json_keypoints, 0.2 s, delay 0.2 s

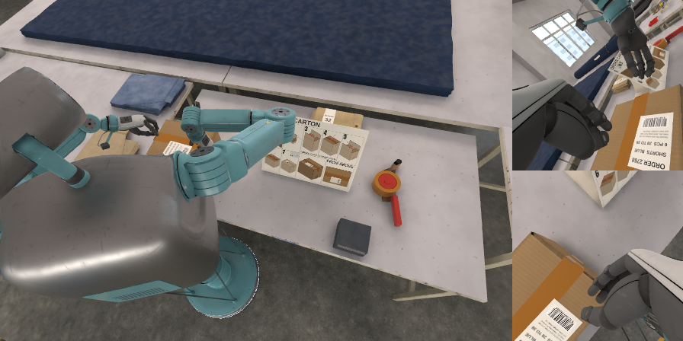R 361 -132 1045, 41 62 -67, -32 -59 -74, 17, tips 15 31 125, 21 63 125, 4 63 126. L 446 23 1078, 8 -37 -93, -18 91 -38, 0, tips 13 -40 121, 23 -52 126, 3 -52 126. Base. Camera -276 -348 1850, 50 0 -87, -19 -98 -11
{"right": {"points": [311.8, -206.9, 1124.8, 366.9, -121.2, 1058.7, 355.1, -143.1, 1031.0], "thumb": [14.8, 30.8, 124.6], "index": [21.3, 62.8, 125.1], "middle": [3.6, 63.2, 125.6]}, "left": {"points": [436.5, 67.1, 1189.5, 444.0, 32.1, 1074.5, 447.6, 13.9, 1082.1], "thumb": [13.0, -39.9, 121.3], "index": [23.5, -51.7, 126.0], "middle": [2.9, -52.4, 126.0]}, "base": [0.0, 0.0, 0.000]}

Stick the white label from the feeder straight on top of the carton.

{"right": {"points": [311.8, -206.9, 1169.2, 374.7, -106.9, 1121.3, 347.3, -157.4, 1057.2], "thumb": [14.7, 5.4, 124.7], "index": [21.3, 88.7, 125.2], "middle": [4.6, 88.1, 125.7]}, "left": {"points": [436.4, 134.5, 1233.3, 437.5, 130.8, 1105.4, 453.6, 49.9, 1138.8], "thumb": [14.1, -3.5, 123.8], "index": [22.7, -86.8, 126.3], "middle": [3.8, -88.5, 125.9]}}
